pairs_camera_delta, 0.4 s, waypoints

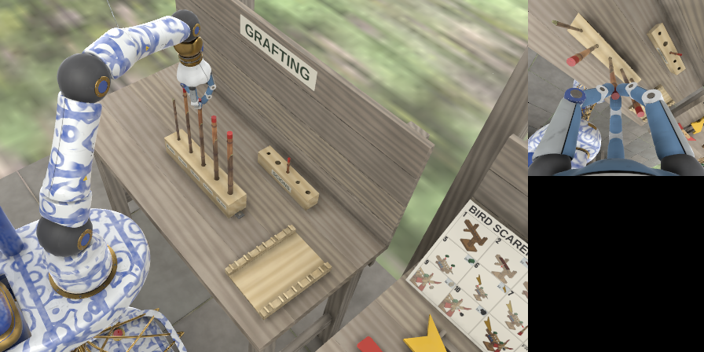R -178 -209 1394, 4 58 81, 82 45 -36, 6, tips 0 -12 145, 8 5 146, -10 5 146. Base. Camera 2067, 4 -63 -78

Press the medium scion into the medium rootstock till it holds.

position x=+0 y=+5 z=+6 rotation rx=+0.6 ry=-1.9 rz=-2.3 grip=-6 thumb thumb_x=+0 thumb_y=+5 thumb_z=-2 index index_x=-6 index_y=-3 index_z=-3 middle middle_x=+6 middle_y=-4 middle_z=-3 | base forward=+0 left=+0 turn_left=+0.0
